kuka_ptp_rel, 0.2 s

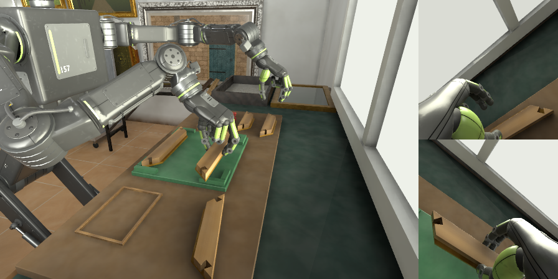R joints 58 25 -52 97 -150 91 -129, 571 -106 90, 1 0 -100, 100 -3 1, 26, tips 15 27 124, 23 68 125, 7 68 125, -10 42 56, -22 42 51. L joints 89 39 -88 71 68 -60 36, 664 248 128, 0 0 -100, -100 2 0, 43, tips 15 -18 124, 23 -75 125, 6 -76 125, -10 -40 66, -22 -39 59. Torso joints 385. Base. Camera 728 -652 368, -28 87 -41, 95 31 0

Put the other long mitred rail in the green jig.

R: PTP_REL {A1 3.58, A2 -4.48, A3 -5.48, A4 -4.09, A5 0.40, A6 -1.40, A7 3.40}
R: GRIP(11.8)
L: PTP_REL {A1 -0.04, A2 0.01, A3 -0.01, A4 0.01, A5 -0.03, A6 0.05, A7 0.02}
L: GRIP(43.2)
